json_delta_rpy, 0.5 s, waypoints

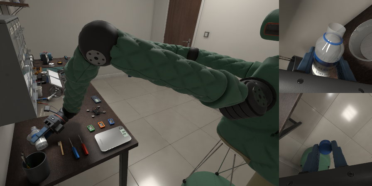R 745 353 225, -1 -1 -100, 77 -63 0, 26. L 537 951 61, -42 83 -37, 47 -15 -87, 43. Camera -87 846 586, 72 -51 -46, -55 -83 7

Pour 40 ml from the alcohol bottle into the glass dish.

{"right": {"position": {"x": -0.2, "y": 0.0, "z": -0.2}, "grip": 0.16}, "left": {"position": {"x": -5.9, "y": 0.1, "z": -4.0}, "rotation": {"roll": -4.3, "pitch": 17.3, "yaw": -0.7}, "grip": 0.32}}
